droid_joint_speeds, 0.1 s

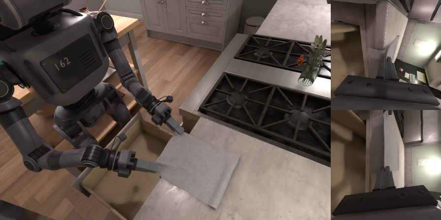R joints 19 18 -22 99 -152 41 -94, 583 -133 935, 82 44 -37, 33 17 93, 2. L joints 18 -6 -28 95 -21 -48 -64, 584 43 940, 92 -17 -36, 36 -4 93, 2. Torso joints 419. Camera 833 -293 1537, -45 50 -74, 83 55 -13

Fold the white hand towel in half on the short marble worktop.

[-0.05, 0.01, -0.01, 0.00, 0.00, -0.06, -0.01, 1.00, -0.08, 0.01, -0.01, 0.01, -0.05, 0.05, 0.03, 1.00, 0.000]
